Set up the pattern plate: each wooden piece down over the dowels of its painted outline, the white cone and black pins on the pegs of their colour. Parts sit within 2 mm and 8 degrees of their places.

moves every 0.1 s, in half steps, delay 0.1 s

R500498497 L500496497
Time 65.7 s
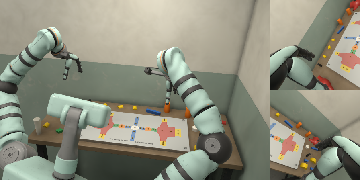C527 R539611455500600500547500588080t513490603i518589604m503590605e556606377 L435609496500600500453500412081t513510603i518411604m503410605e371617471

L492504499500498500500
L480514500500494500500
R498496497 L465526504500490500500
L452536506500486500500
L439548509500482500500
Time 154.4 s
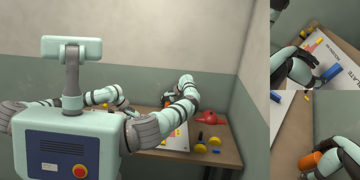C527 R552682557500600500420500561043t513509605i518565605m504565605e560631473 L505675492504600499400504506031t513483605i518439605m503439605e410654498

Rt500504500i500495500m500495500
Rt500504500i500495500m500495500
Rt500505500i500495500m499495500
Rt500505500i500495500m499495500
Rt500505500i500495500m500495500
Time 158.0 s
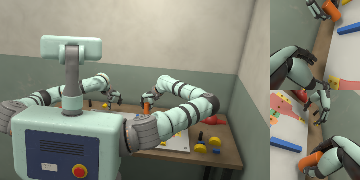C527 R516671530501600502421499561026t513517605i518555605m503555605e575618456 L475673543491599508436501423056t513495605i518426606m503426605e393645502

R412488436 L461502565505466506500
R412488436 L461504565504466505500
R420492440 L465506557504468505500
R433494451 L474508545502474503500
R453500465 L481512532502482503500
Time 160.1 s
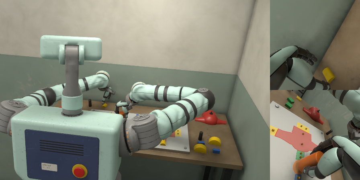C527 R488674510500600501421499561026t513517605i518555605m503555605e571618462 L463679564482598505471500404056t513495605i518426606m503426605e399644503

R499516498
R499512498
R499508498
R498508497
R498506497
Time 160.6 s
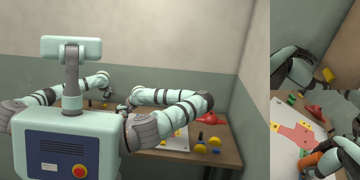C527 R488678510500600501421499561026t513517605i518555605m503555605e571620462 L463679564482598505471500404056t513495605i518426606m503426605e399644503

hold
R499498498
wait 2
Rt500508499i500495499m500497499 L497510500t500496500i500504500m500505500
Rt499500500i500499500m500499500 L496524501
Rt500499500i500501500m500501500 L494526502i500504500m500505500
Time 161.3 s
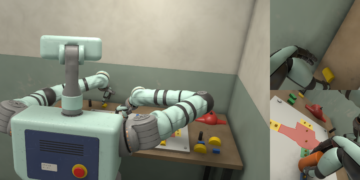C527 R488679510500600501421499561026t513517605i518556605m503556605e571620462 L462681564482598505471500404052t513493605i518428606m503429605e399645502

R499496498t500499500i500502500m500502500 L493522500t500497500i500505500m500505500
R499492498t500498500i500502500m500503500 L494518499t499497500m500505500
R498486497t500498500i500503500m500503500 L494514499t499496500i500505500m500505500
R498474497t500493500i500510500m500510500 L496508498t500496500i500505500m500505500
R498462497i500511500m500511500 L496502498t500496500i500506500m500505500
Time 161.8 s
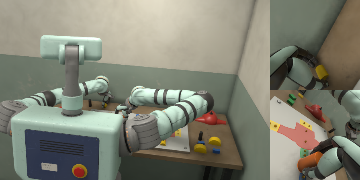C527 R488677510500600501421499561033t513514605i518559606m503559605e571619462 L461687565482598505471500404040t513488605i518435606m503436605e398647502

R499452498t500496500 L498500497t500496500i500506500m500505500
R497450500 Lt500495500i500506500m500505500
R497458500 Lt500495500i500507500m500505500
R499472498 Lt500495500i500507500m500505500
R499486498 Lt500499500i500508500m500500499
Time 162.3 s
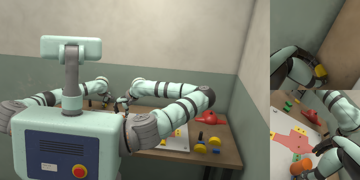C527 R488666510500600501421499561048t513508605i518569606m503570605e571613461 L461687565482598506471500404029t513483605i518440606m503443606e398648502

R499494498t500501500 Li500508499m500499499
Li500509499
Lt500493499i500506498m500502500
Lt501487498i500508498m500504500
Rt500498500i499503500m500496498 Lt501482496i500511497m500505499
